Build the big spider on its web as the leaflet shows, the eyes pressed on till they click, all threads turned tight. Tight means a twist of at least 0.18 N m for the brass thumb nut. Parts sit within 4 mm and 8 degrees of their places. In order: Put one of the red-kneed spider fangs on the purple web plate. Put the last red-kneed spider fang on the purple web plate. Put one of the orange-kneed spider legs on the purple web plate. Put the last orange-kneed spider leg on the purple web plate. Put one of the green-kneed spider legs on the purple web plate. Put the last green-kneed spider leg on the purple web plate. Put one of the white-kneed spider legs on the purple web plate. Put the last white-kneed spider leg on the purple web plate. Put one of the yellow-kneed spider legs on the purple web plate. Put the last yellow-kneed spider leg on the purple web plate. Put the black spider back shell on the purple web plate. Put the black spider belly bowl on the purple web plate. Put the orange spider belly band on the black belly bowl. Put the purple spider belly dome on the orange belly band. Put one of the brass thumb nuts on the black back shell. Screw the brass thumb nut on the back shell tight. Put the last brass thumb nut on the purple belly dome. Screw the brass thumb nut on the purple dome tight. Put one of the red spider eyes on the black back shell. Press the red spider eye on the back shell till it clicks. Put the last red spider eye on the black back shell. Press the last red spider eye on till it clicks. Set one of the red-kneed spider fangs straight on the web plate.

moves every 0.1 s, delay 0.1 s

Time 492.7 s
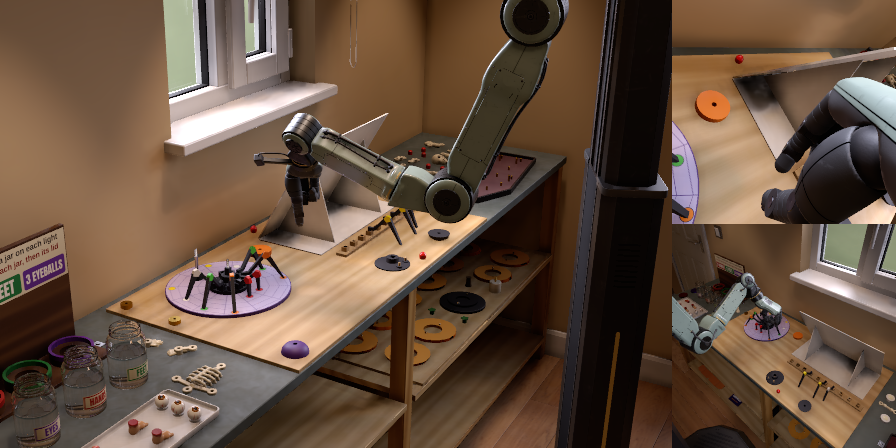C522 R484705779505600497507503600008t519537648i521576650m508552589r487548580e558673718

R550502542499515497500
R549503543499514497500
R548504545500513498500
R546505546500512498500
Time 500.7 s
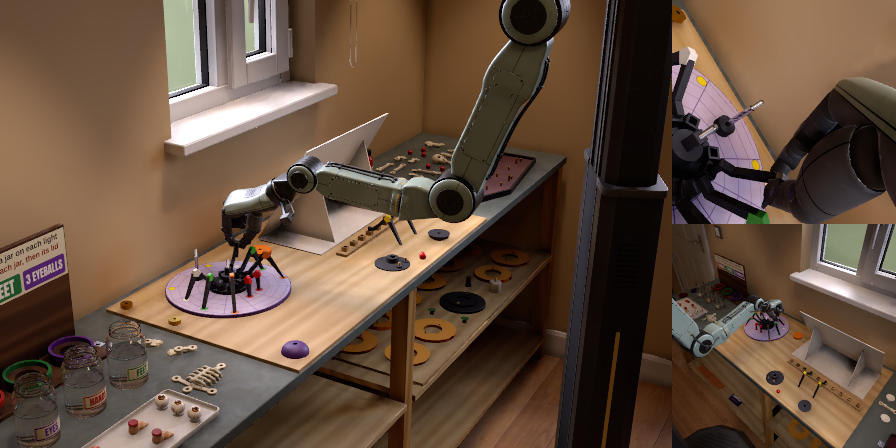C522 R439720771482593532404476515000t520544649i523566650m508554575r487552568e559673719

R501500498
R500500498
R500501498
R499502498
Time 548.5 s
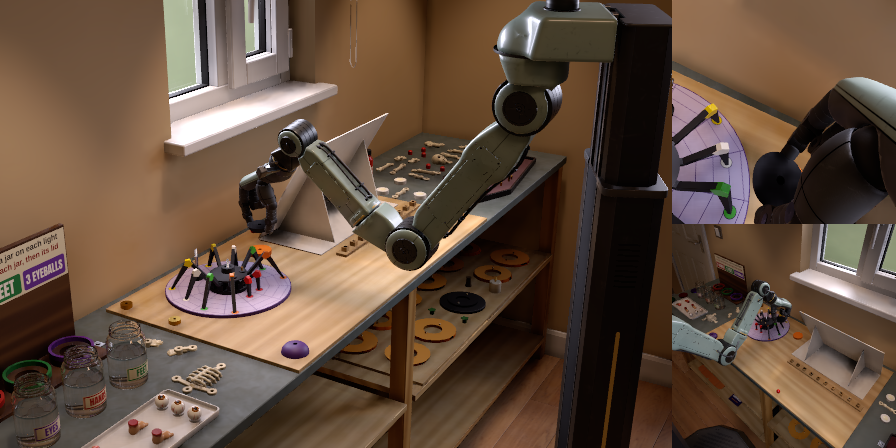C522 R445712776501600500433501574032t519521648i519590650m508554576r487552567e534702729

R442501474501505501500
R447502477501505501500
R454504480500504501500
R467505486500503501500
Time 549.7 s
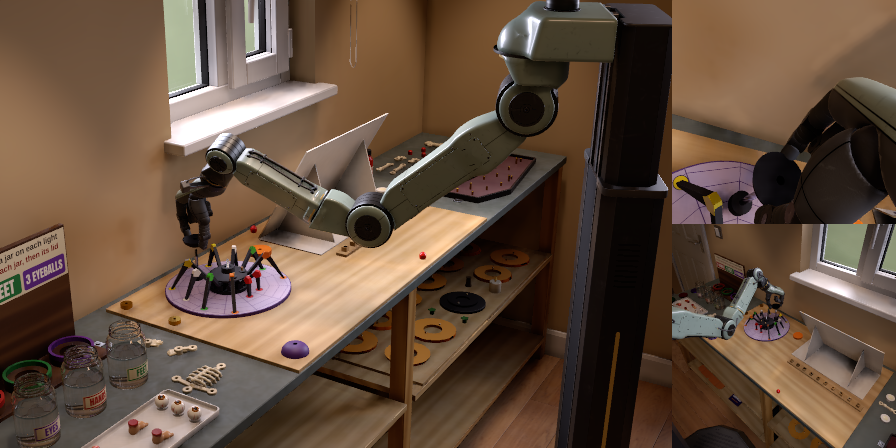C522 R415715763501600500440501580032t519521648i519590650m508554576r487552567e515688723

R500506502
R500506501
R500508499
R500509499
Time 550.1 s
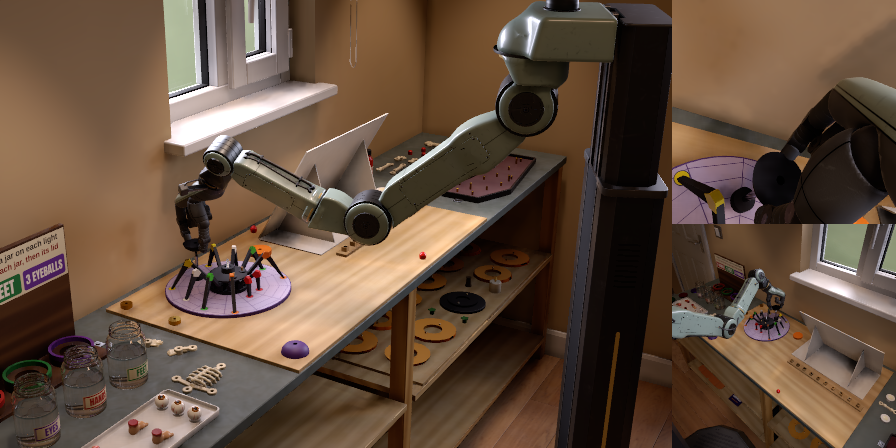C522 R415719763503600498440503580032t519521648i519590650m508554576r487552567e515687724

R500509500
R500508501
R501505501
R501502501
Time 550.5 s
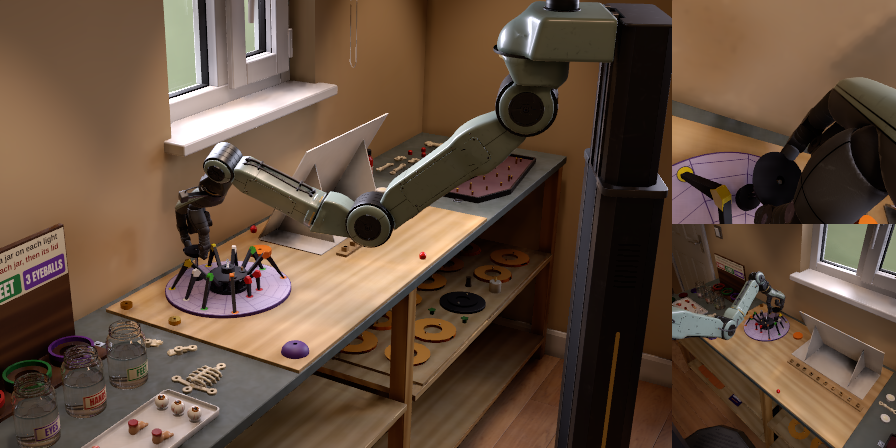C522 R415722764503600498440503580031t519521648i519590650m508554576r487552567e516688724

R499501500
R498500500
R499500499
R500500498
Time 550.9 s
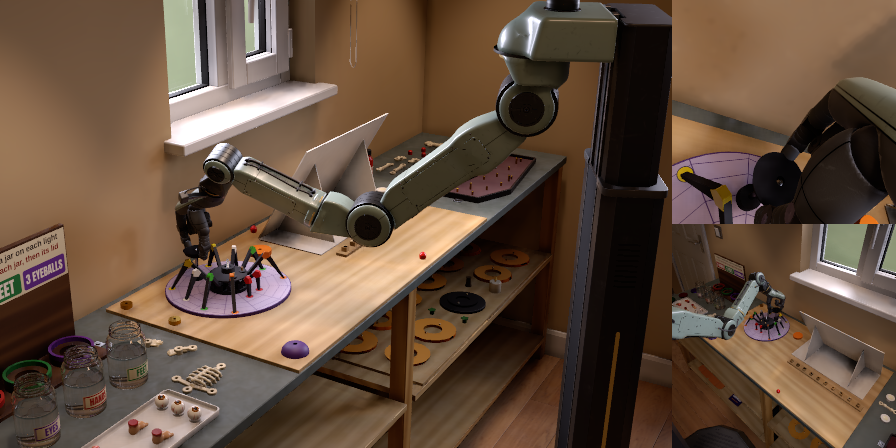C522 R415722763503600498440503580032t519521648i519589649m508554576r487552567e515688724

R501500498
R502500499
R502500500
R502500502
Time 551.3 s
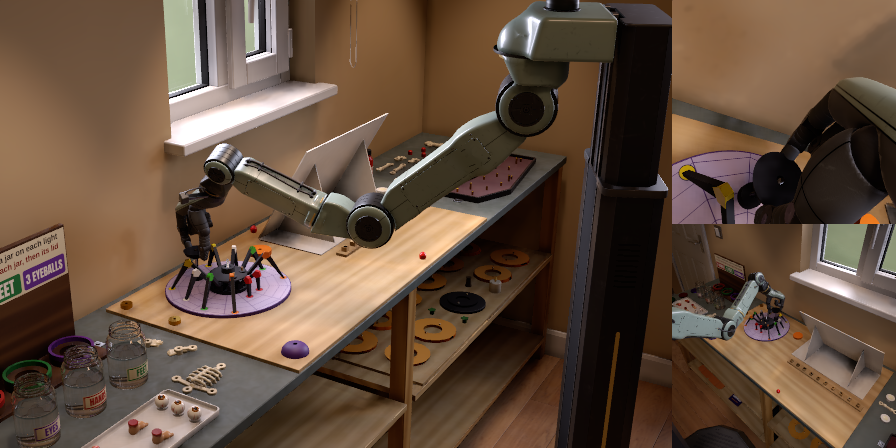C522 R416722763503600499440503580032t520521648i519590649m508554576r487552567e516689723

R501500502
R499500502
R499500501
R499501500
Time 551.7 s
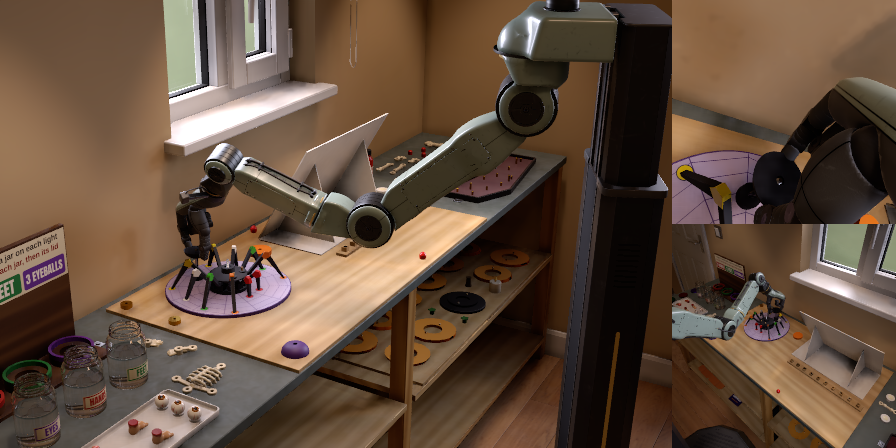C522 R416722764503600498440503580032t520521648i519589649m508554576r487552567e516689724

R499501499
R500501499
hold
hold
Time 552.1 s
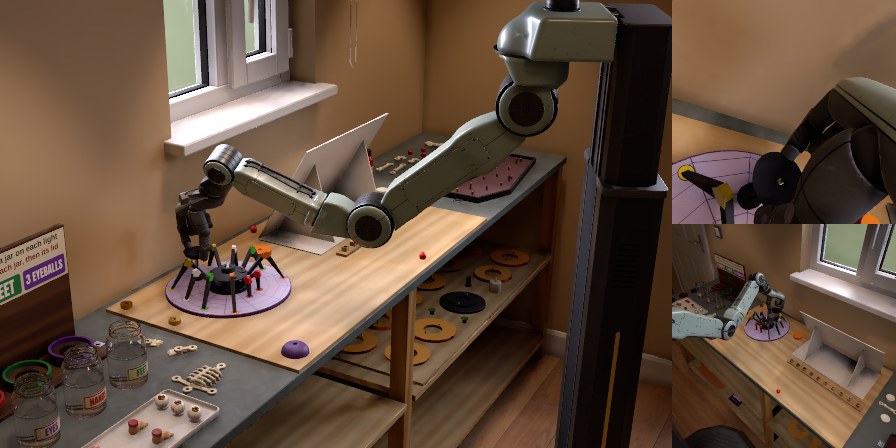C522 R415723763503600498440503580032t520521648i519589649m508554576r487552567e516689724

R500500500
hold
R500501500
R500506500
R500512500t499512499
R500514500
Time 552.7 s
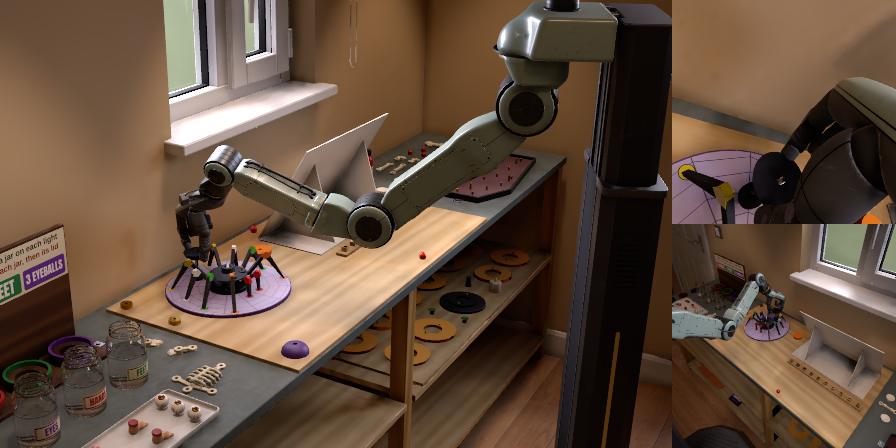C522 R415725763503600498440503580032t520521648i519589649m508554576r487552567e516689723

R500514500
R500515500
R500514500
R500509500
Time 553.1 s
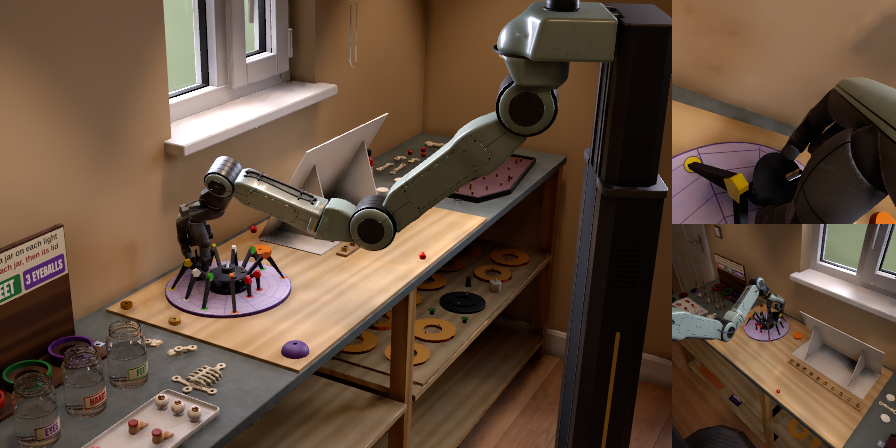C522 R415731763503600498440503580032t518521649i519589649m508554576r487552567e517690723

R500505500t501509499i501492499
Rt500503500i500497500
R500502500t500499500i500501500
R500501500
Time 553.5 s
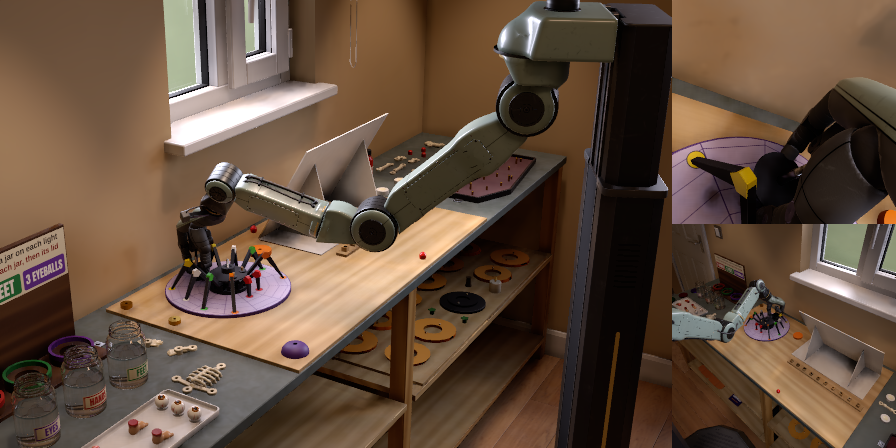C522 R415733763503600498440503580033t519520649i519590650m508554576r487552567e518691723

R500500500i500501500
R500499500t500499500i500501500
R500498500t500497500i500503500
R500495500t500495500i500504500
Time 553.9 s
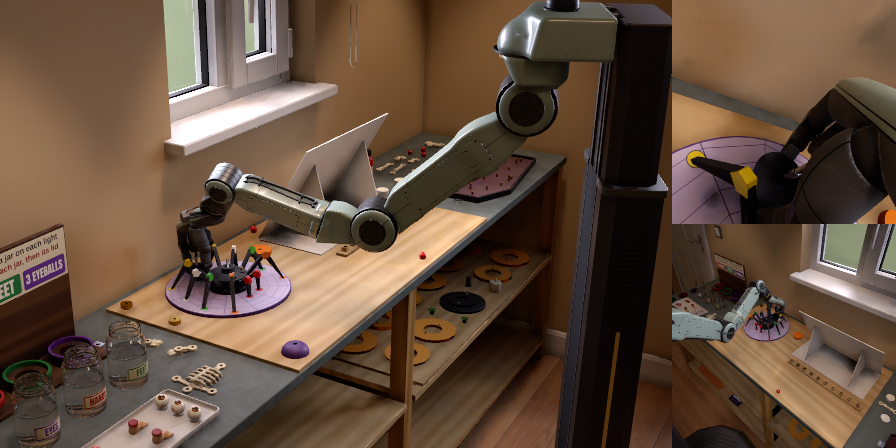C522 R415733763503600498440503580035t519519649i519592650m508554576r487552567e518691723

R500492500t500496500
R500487500t500498500
R501482501m500500501r500500501
R507476506499498500500t499495500i500504500m500499506r500498506
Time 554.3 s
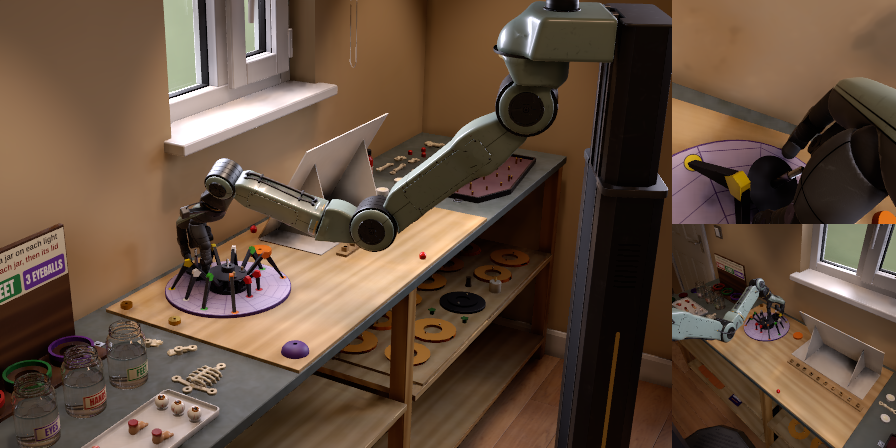C522 R416728764503600499440503580039t520516649i519595650m508554576r487552567e517690723

R515470513499496501500t499491499i500507500m500498509r500497508
R529471521499494502500t498491499m500498509r500497508
R542478528499492501500t497490499m500500507r500499506
R549487535499492500500t495491499m500500503r500500504
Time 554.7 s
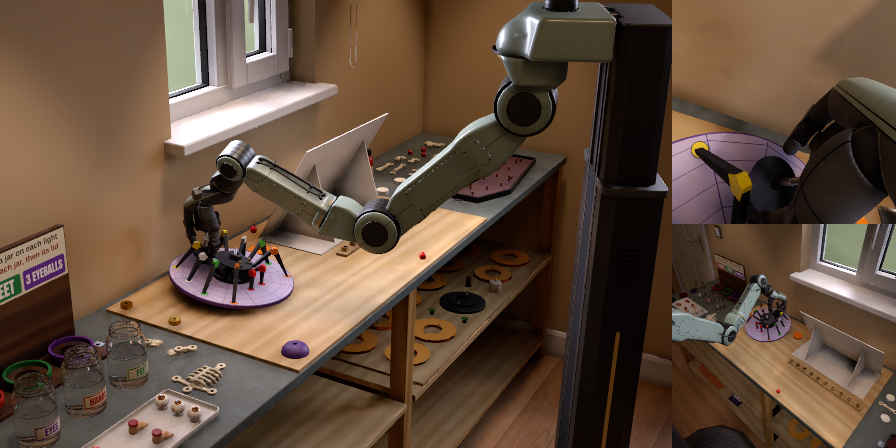C522 R424719770500600499435501576045t523513649i519602650m508552586r487548576e525696728

R549493541499494500500t495492499m500501503r500500503
R544506546t498498500
R535517550500500499500t500503501
R523525547501503499500t501505501
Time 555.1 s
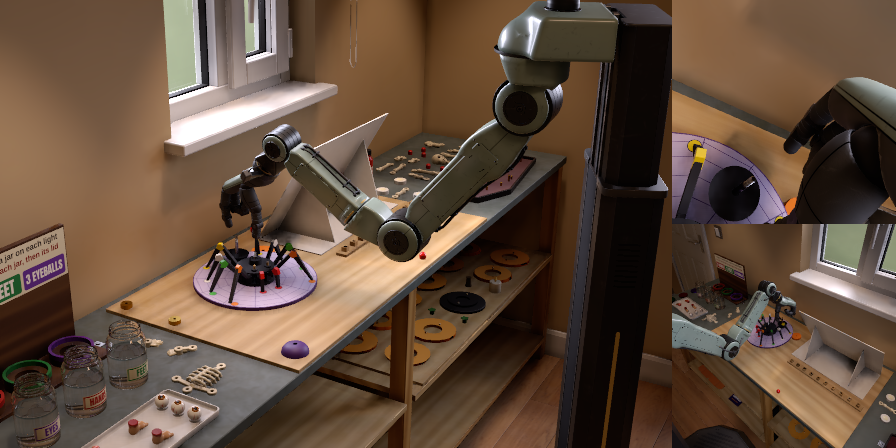C522 R445718789499600499430500571053t518505648i519602650m508553589r487548580e537702736

R513529540501505499500
R506527527501504499500t501502500
R501521515501503499500
R499513505
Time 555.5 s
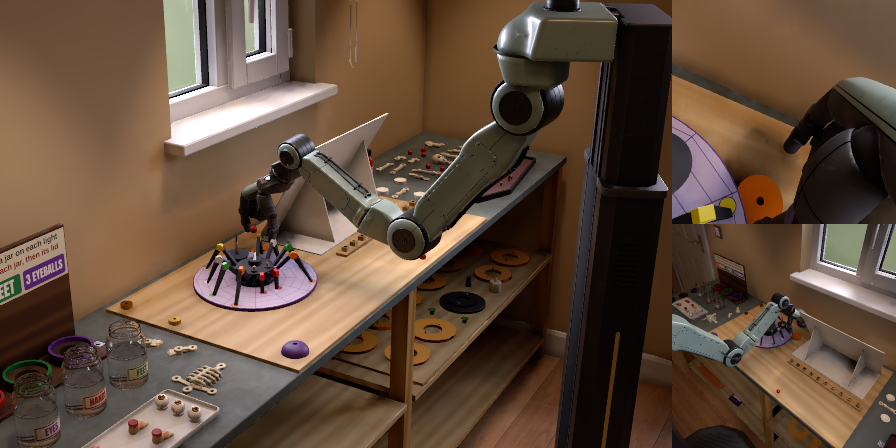C522 R450730804500600499433500575049t519510649i519602650m508553590r487548580e540703740

hold
hold
R500500500
hold
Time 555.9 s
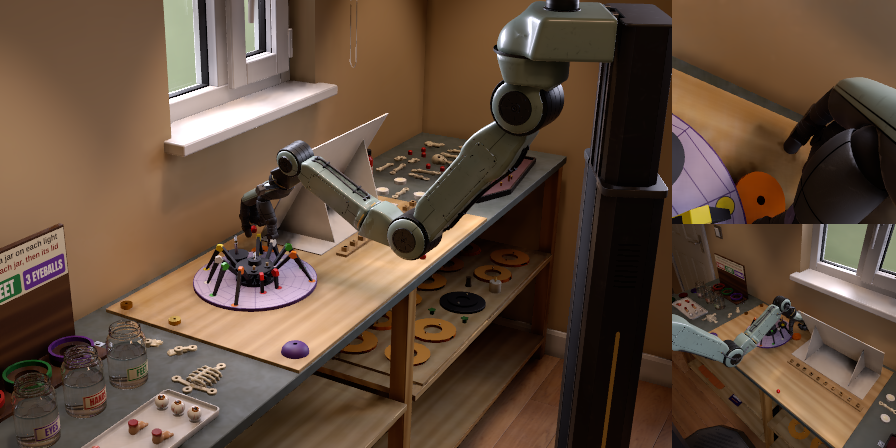C522 R450732805500600500434500575049t519510649i519602650m508553590r487548580e540703739

R502502498
R504503495
R505506495
R505509496
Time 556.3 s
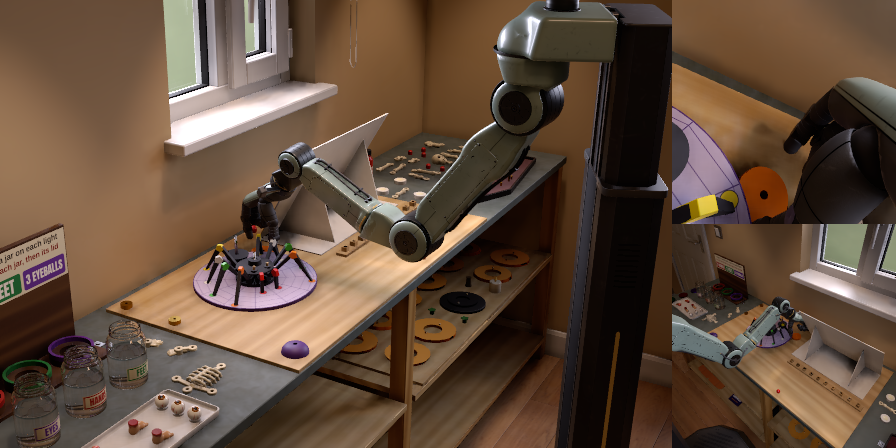C522 R452734803500600500434500575048t519510649i519602650m508553590r487548580e542704738

R503512497
R501514499t500501500i500498500
R501517499t500504500i500495500
R501518499t500508500i500491500
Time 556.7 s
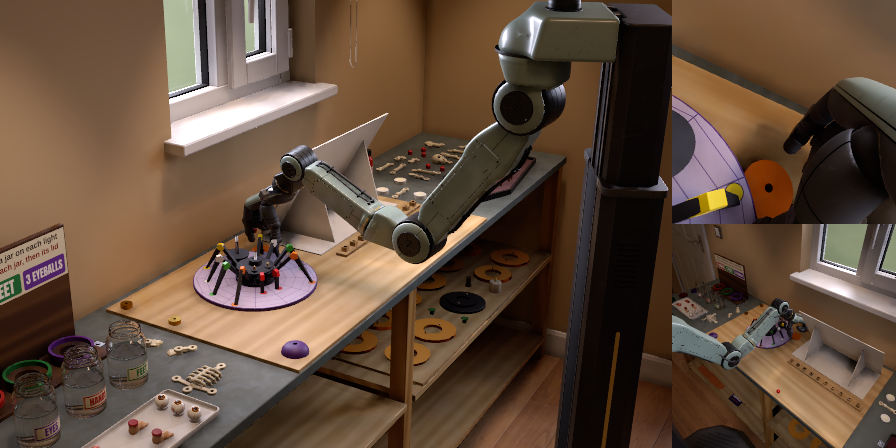C522 R452734803500600499434501575046t519511648i519599650m508553590r487548580e542704738

Rt501511500i500490500
Rt501514501i500489501
R501517500i500495500
Ri500496500
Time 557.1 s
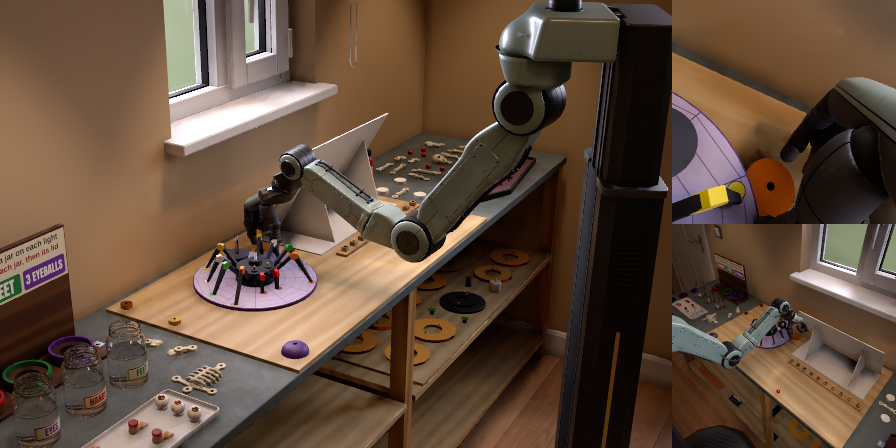C522 R452734802501600498434503575039t518513649i519588650m508553590r487548580e541704739

Rt501513500
Ri500498500
Rt501503500
Rt502507499i501494499m500500499r500500499
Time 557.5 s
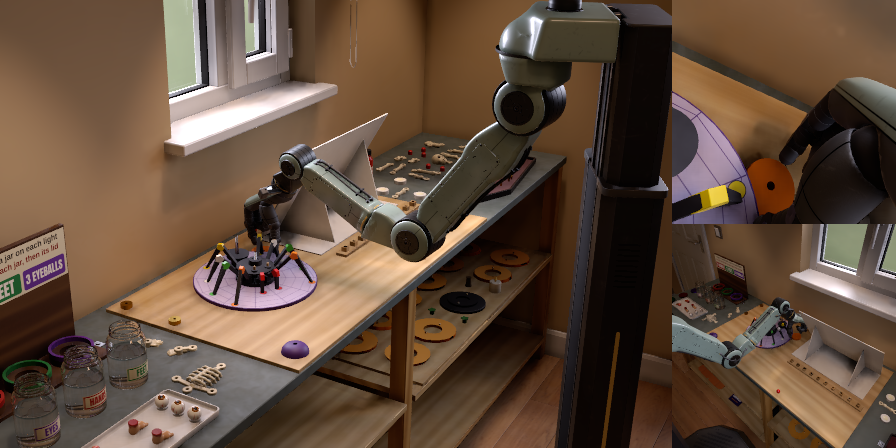C522 R452734802501600497434503575037t518513649i520587650m508553590r487548580e541704739

Rt502512499i501490498m500499496r500500496
Rt502515499i501489498
Rt502516500m500500496r500500496
Rt502516499m500500496r500500497
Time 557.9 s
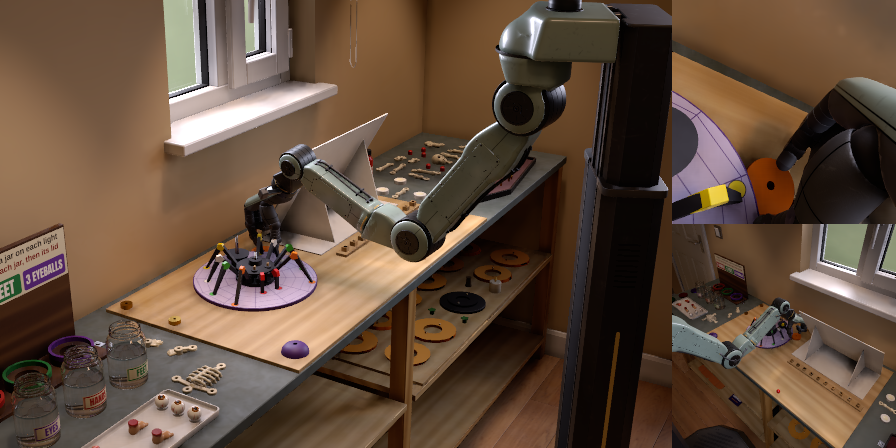C522 R452734802501600497434503575031t518514648i521576648m508552585r487548576e541704739

Rt502516499m500500496r500500497
Rt502517499m500500496r500500497
Rm500500496r500501497
R500514501t502517499m500500496r500501497
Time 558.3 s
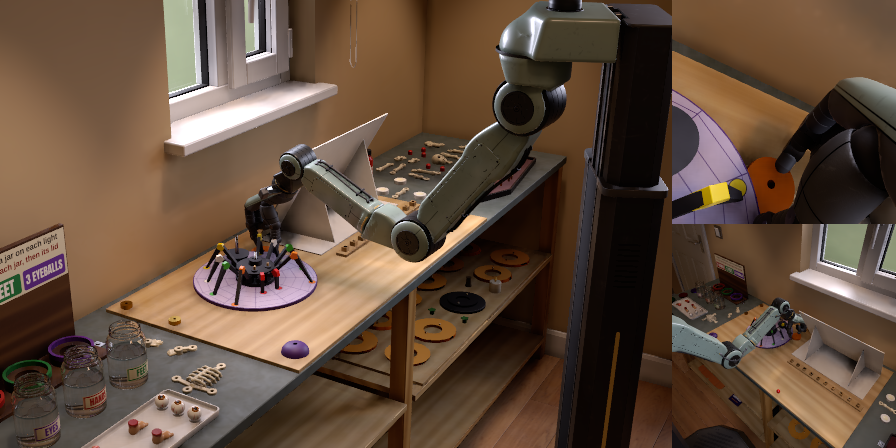C522 R452734802502600497434503575030t518515648i521575648m508552580r487549572e541704739

R500508501r500501497
R498498501m500501498
R495485498t501510500i498511502m500500508r500499507
R489471490t500502501m500500509
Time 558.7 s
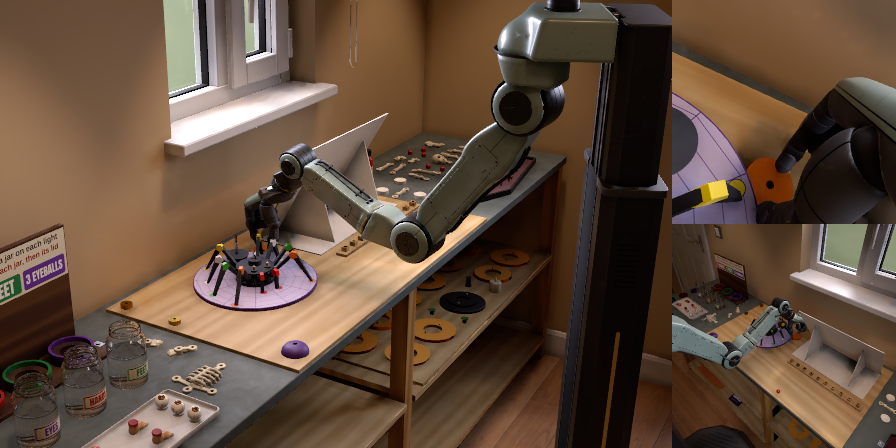C522 R451732802501600499434502575017t520529648i521577648m508552579r487549570e541704738

R480461477502501501500r500499507
R471463467501502501500t500499500r500500505
R464471460500503500500i500501500m500500503
R460480456500503500500
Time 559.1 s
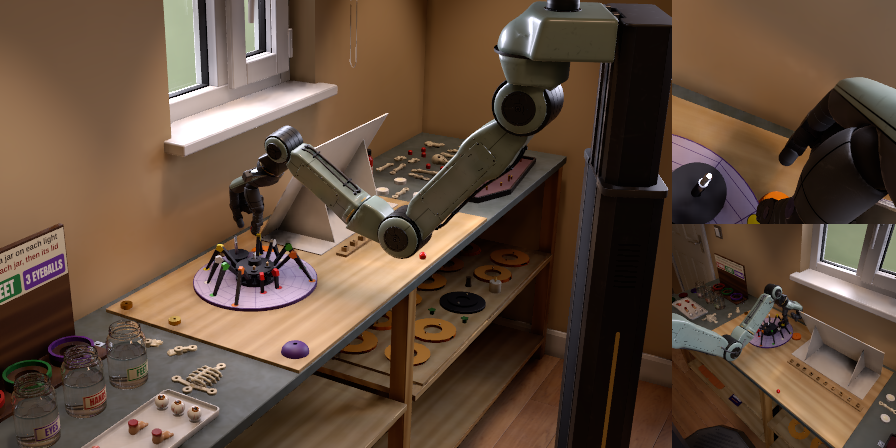C522 R437715787500600500437500578023t520527648i520586650m508552587r487548579e531699735

R458486454500502500500m499500503
R460493455500502500500
R464498459500502500500
R471503467500502500500
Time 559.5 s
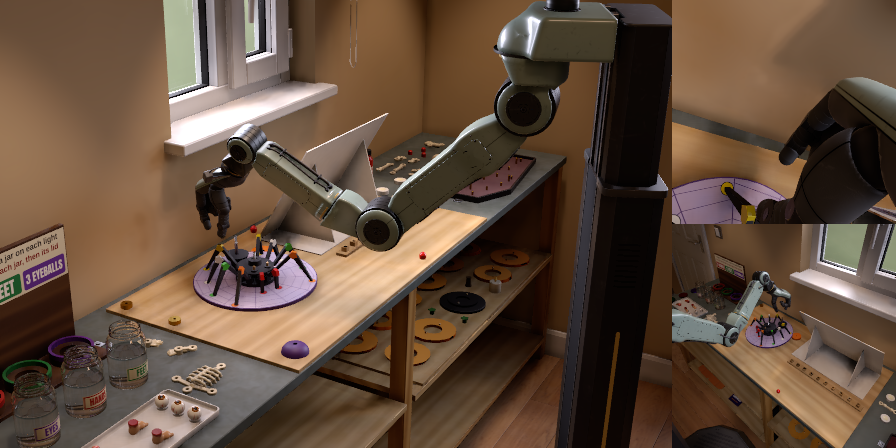C522 R422713770501600500439500579024t520527648i520586650m508552589r487548580e519691727

R480507478
R489507488500501501500
hold
hold
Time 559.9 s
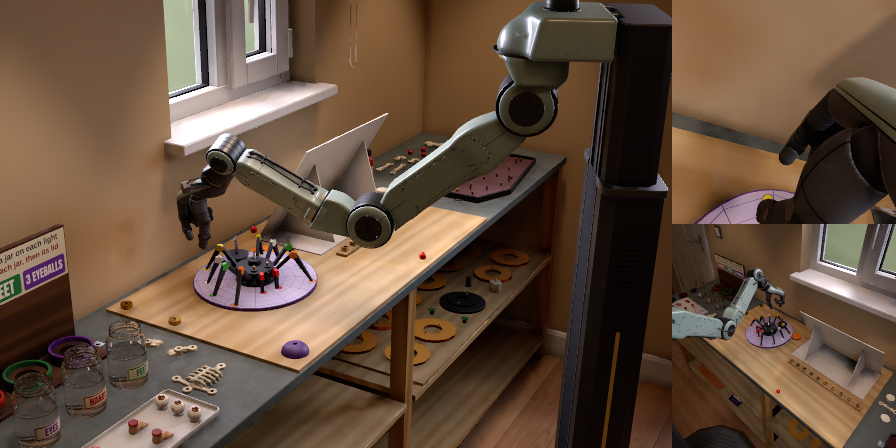C522 R416715763500600501441500581024t520527648i520586650m508552589r487548580e516689723

hold
R500501500
R502498502
R508492505500502500500
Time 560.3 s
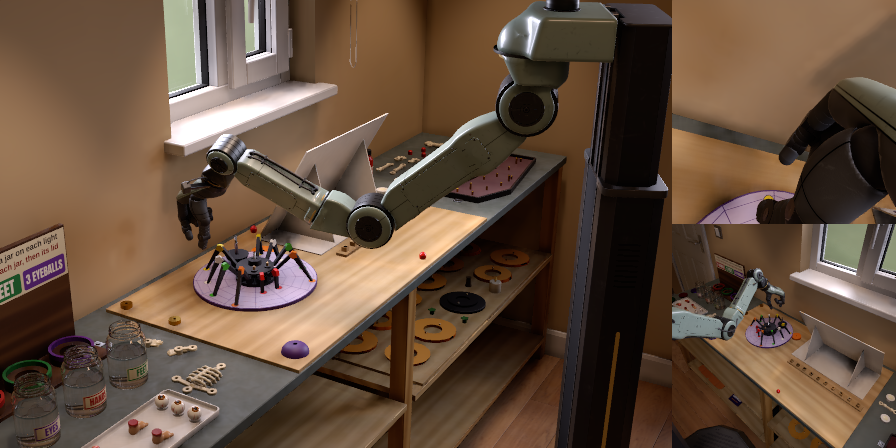C522 R416715764500600500441500581024t520527648i520586650m508552589r487548580e516689723

R517489512500505500500t500502500i500497500
R528492520499508500500t499504500i500495500
R536497525499510500500
R537501526500511499500t500503500i501495500
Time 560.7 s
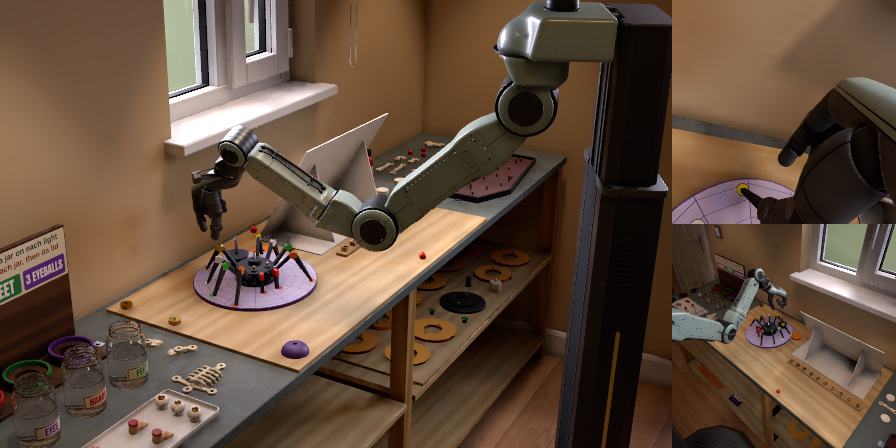C522 R427711771499600500450500587019t519530648i520583650m508552589r487548580e521693726

R531506522500509499500t500503500i500495500
R521509515500507499500t500503500i500496500
R511509508500504499500t500503500
R504505503i500496499
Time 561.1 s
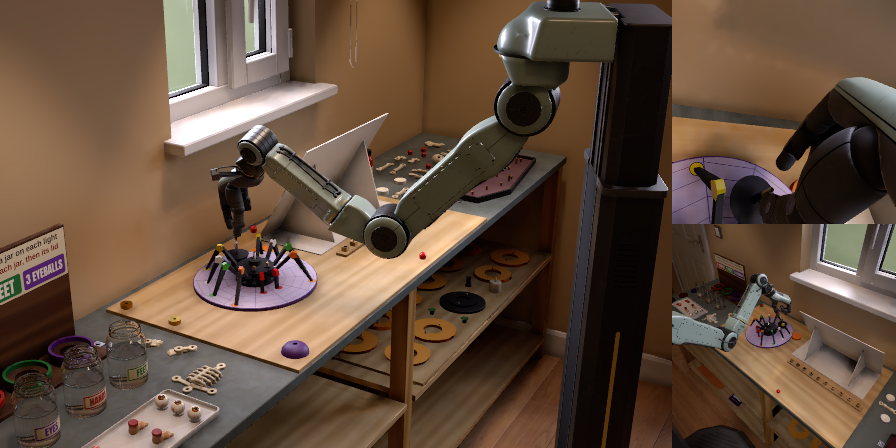C522 R437714778500600499459500591013t519533648i520579650m508552589r487548580e526697728

R501501501t500499500i500499500
Rt500499500i500499500
Rt501504499i501496499m500501499r500500499
R500503500t501500500i500499500m500501500r499500500
R500509500t500504499i500496499m500500499r500500499
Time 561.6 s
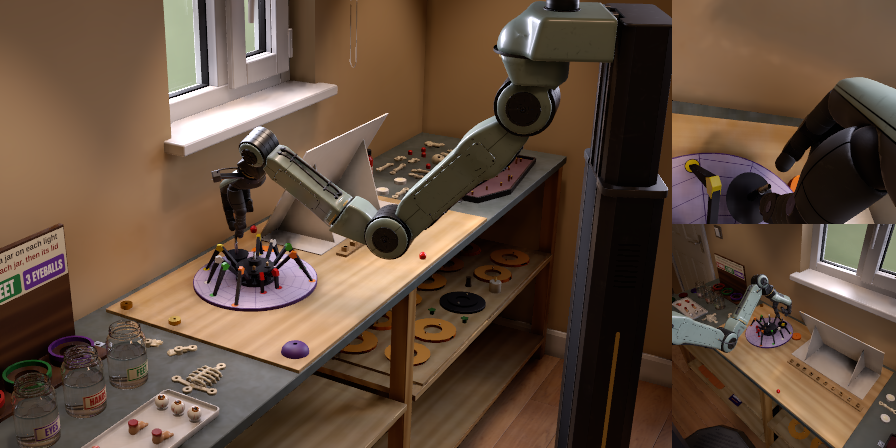C522 R438715778500600500459500591010t520535648i521575649m508552589r487548579e526697728

R500515499t499499501i499503501m500500501r500500501
R500517499
R500516500t500499501
R500513500i500501500
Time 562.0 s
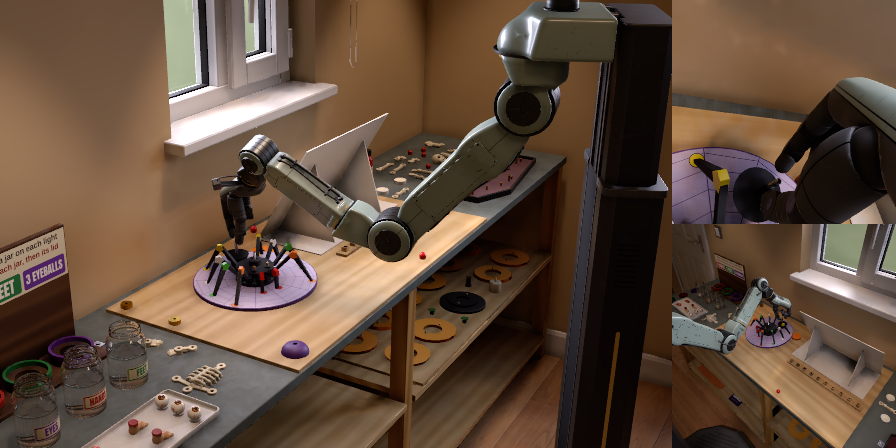C522 R438721778500600500459501591012t519534649i520577650m508552589r487548580e528699727

R500509500t500504500i500496500
R500505500t500506500i501494500
R500502500
Rt500505500i501494500
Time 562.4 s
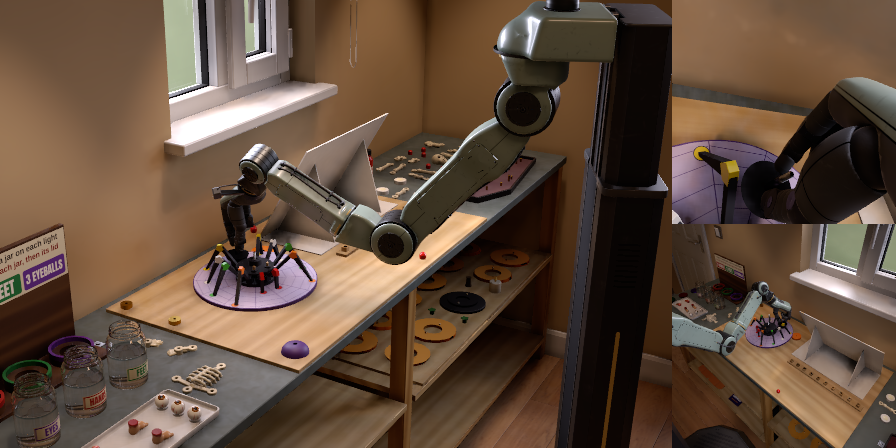C522 R438725778500600500459500591004t519539649i521573650m508552589r487548580e529700727

Rt500505500i500494500
Rt500505500i500494500
Rt500505500i501494500
Rt500503499i501496499
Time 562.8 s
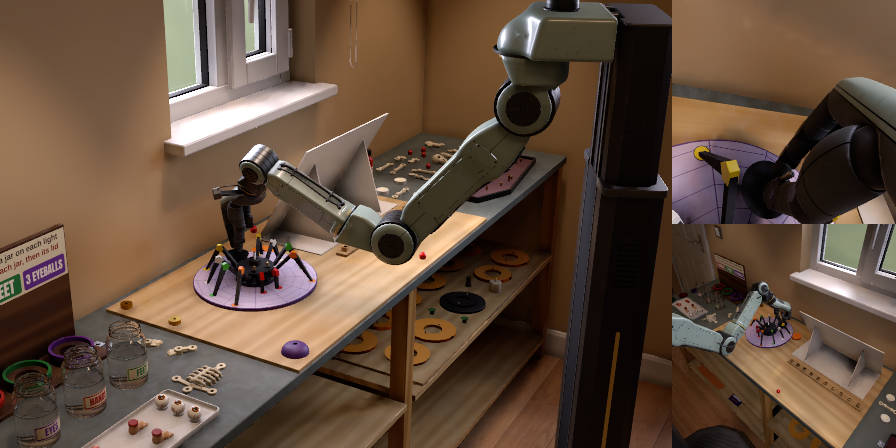C522 R438725778500600500459500591000t519543649i522567651m508552589r487548580e529700727

Rt501510496i502489495m500500498r500500497
Rt502518493i503482492m500500496r500500496
Rt502521492i503480491
R500498500t501515495i502486495m500500496r500500496
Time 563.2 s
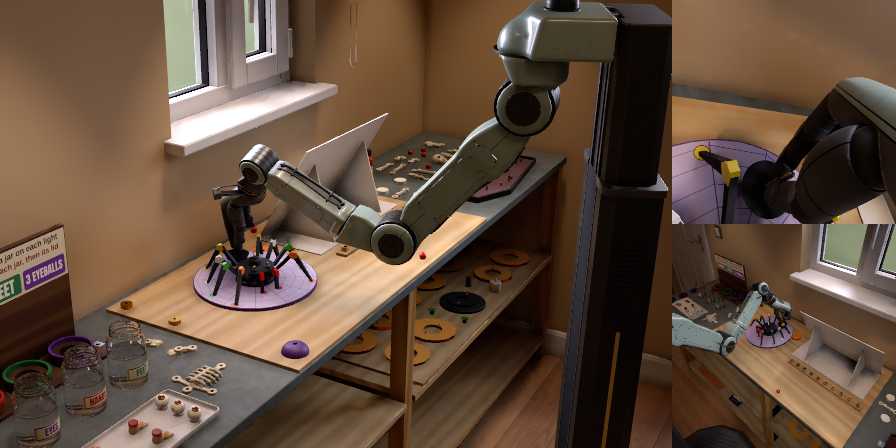C522 R438725778500600500459500591000t519544648i522566650m508553587r487548577e529700727

R500497500t501508498i501492498m500500496
R500496500r500500497
R500495500m501500496r500501497
R500495500t502511497i502489496m501500496r500501497
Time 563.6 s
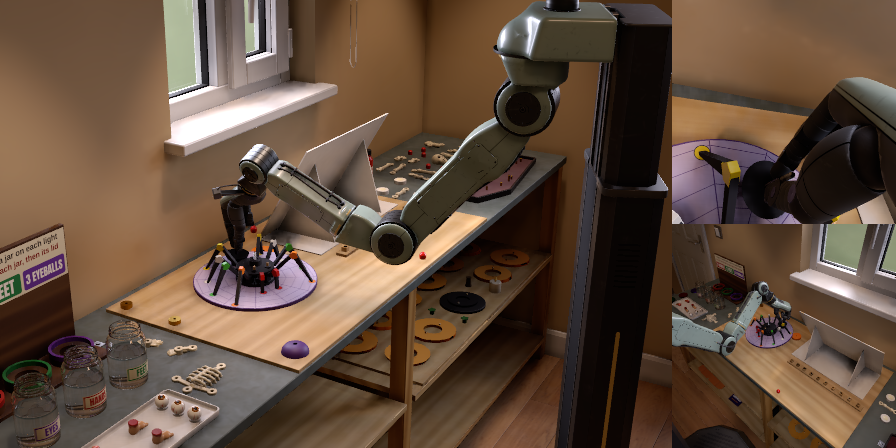C522 R438724778500600500459501591000t519544649i522566651m508553582r487549573e529700727

R500495500t502514496i502487495r500501497
Rt503516494i503486494m500500497r500501497
Rt503518494i503484494m500501497
Rt503520493i503483493r500501498
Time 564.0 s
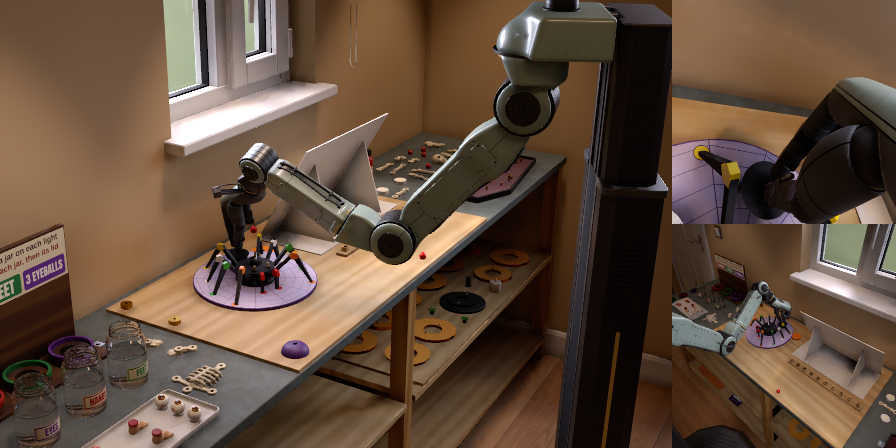C522 R438724778500600500459501591000t519544649i523565650m509553578r487550569e529700727

Rt503520492i503482492r500502498
R500496500
R499494499
R497494498500499500500
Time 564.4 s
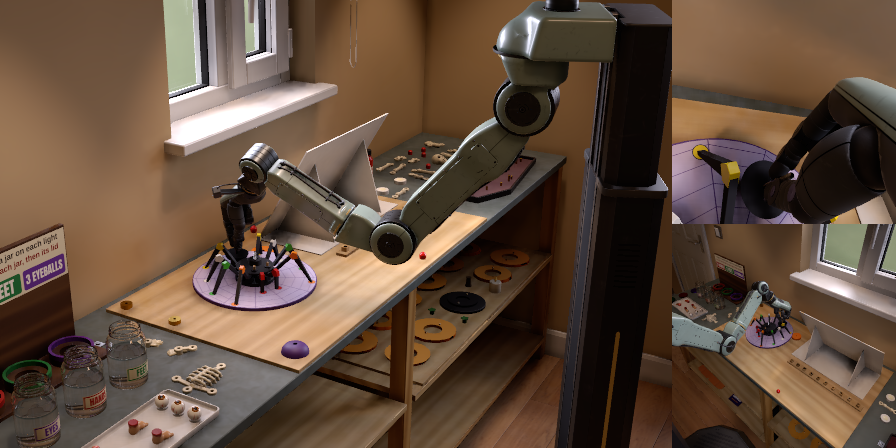C522 R437723778500600500459500591000t520544648i525565650m509554576r487552567e529699727

R495494496500496500500
R492495494500494500500
R489494493500493501500
R486494491500492501500
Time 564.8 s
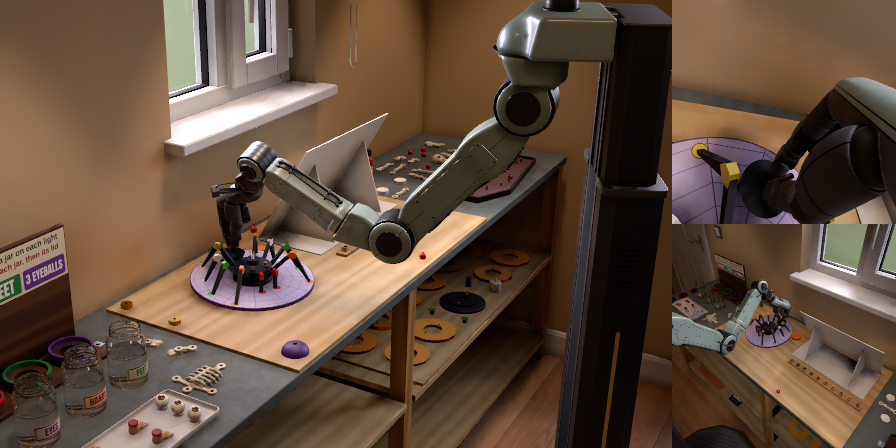C522 R435723776500600500454500589000t520544648i525564650m509554576r487552567e527699726

R484496489500490500500
R482497488500489500500t503521492
R482497487499489500500
R482496487499489501500
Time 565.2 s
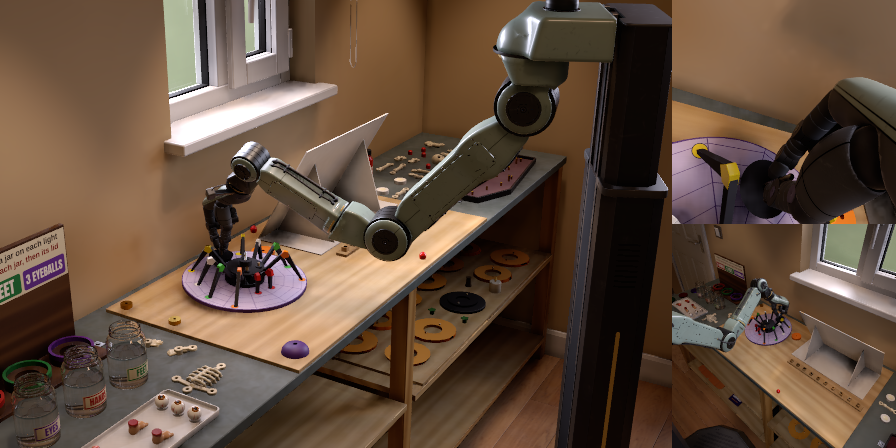C522 R426722771501600500439501579000t520544648i525564650m509554576r487552567e524696726

R483497488500489501500
R484497490500490501500
R486497491500491500500t504521492i500484493
R488499492500492500500
